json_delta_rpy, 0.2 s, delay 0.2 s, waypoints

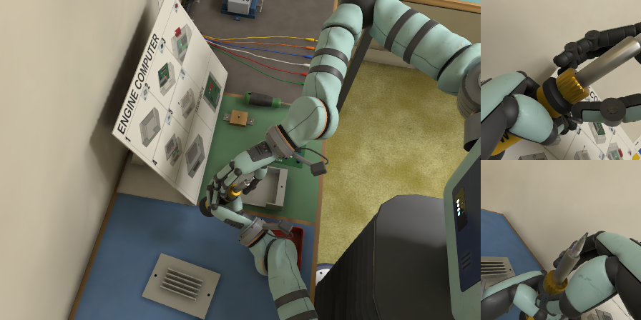R 484 -47 992, 24 32 -92, 82 44 37, 37, tips 14 15 104, 18 65 105, 3 65 105. L 520 -88 962, 31 -91 25, -92 -36 -17, 0, tips 12 -43 99, 17 -32 101, 4 -36 102. Base. Camera 458 321 1736, 3 -51 -86, -98 -17 6

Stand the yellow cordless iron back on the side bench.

{"right": {"position": {"x": -2.5, "y": -3.1, "z": 8.5}, "grip": 0.50, "thumb": {"thumb_x": -0.5, "thumb_y": -2.0, "thumb_z": 0.3}, "index": {"index_x": -0.8, "index_y": 1.1, "index_z": 0.4}, "middle": {"middle_x": 0.0, "middle_y": 1.5, "middle_z": 0.3}}, "left": {"position": {"x": -0.1, "y": -0.1, "z": 0.2}, "rotation": {"roll": 0.5, "pitch": 0.6, "yaw": -0.1}, "thumb": {"thumb_x": 13.8, "thumb_y": -25.4, "thumb_z": -17.7}, "index": {"index_x": -3.0, "index_y": 21.1, "index_z": -17.1}, "middle": {"middle_x": 1.1, "middle_y": 8.3, "middle_z": -5.8}}, "base": {"forward": -0.4, "left": 0.7, "turn_left": 0.0}}
